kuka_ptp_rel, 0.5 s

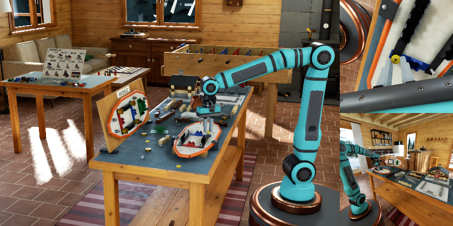R joints 2 -9 118 0 70 75, 548 -15 69, 0 0 -100, 98 22 0, 19. Base. Camera 965 1904 735, -11 -95 -28, -99 12 0

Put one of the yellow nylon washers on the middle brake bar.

PTP_REL {A1 -0.01, A2 0.30, A3 0.91, A4 0.00, A5 -1.21, A6 0.01}
GRIP(12.6)
